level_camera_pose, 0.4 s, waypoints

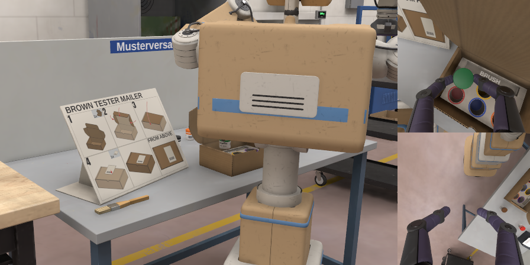R 570 175 1522, 0 100 0, -95 0 32, 52, tips 0 -35 146, 0 34 146. L 103 433 1634, -48 86 15, 31 0 95, 33, tips 0 25 146, 0 -25 146. Base. Camera 548, 0 25 97, 100 -2 0
R642544630500600500405500532052t500500500i500500500 L526608658452586515531500595033t500500500i500500500 B500500500

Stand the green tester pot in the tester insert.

R642544631500600500405500532052 L526612658452586516531500595019t500485495i500523492 B500500499
